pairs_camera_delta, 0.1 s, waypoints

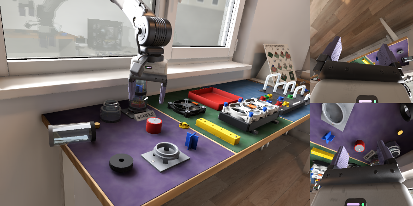R -22 -21 634, -10 93 36, -99 -13 6, 74. L 354 36 223, -10 93 36, -99 -13 6, 94. Base. Camera 360, 10 -93 -36

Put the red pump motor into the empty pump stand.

R: position x=+23 y=+17 z=+76 | L: position x=+0 y=+0 z=+0 | base forward=+0 left=+0 turn_left=+0.0
